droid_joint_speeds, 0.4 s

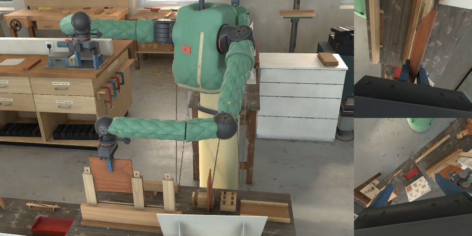R joints 97 61 -78 121 -78 104 -119, 641 -299 675, 0 0 -100, 0 100 0, 110. L joints 62 20 -71 84 63 -95 -7, 841 -9 302, -1 0 -100, 91 42 -1, 17. Torso joints 925. Base. Camera 1814 1067 1231, -73 -53 -44, -57 82 -4

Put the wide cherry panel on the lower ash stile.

[0.00, 0.00, 0.00, 0.00, 0.00, 0.00, 0.00, 0.00, -0.11, -0.04, -0.07, -0.14, -0.09, 0.18, -0.06, 1.00, -0.002, 0.000, 0.000, 0.000]
